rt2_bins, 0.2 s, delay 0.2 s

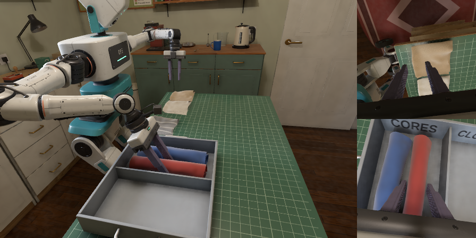R 441 -414 33, 45 -2 -89, -6 -100 0, 52. L 345 287 110, -1 -20 -98, 100 -6 0, 45. Base. Camera 589 -904 508, -17 85 -50, 98 17 -5

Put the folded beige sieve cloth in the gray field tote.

0 126 128 151 128 128 128 152 128 128 128 128 128 128 166 128 128 128
